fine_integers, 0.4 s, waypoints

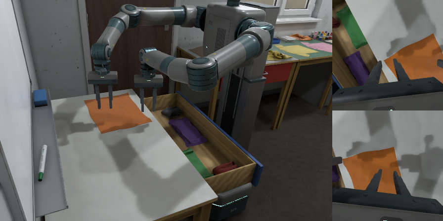R 724 -7 868, 2 7 -100, 95 -32 -1, 42. L 536 80 859, 2 7 -100, 95 -32 0, 42. Base. Camera 964 1080 1469, -40 -77 -49, -90 44 5
72353,-691,86753,-25150,-18031,-832,4212,53636,8010,85935,-25153,-18052,-904,4242,0,0,0

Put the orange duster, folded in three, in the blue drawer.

74540,8183,84208,-22306,-22141,35,4212,53763,7206,84182,-22306,-22146,74,4242,2,-4,-1
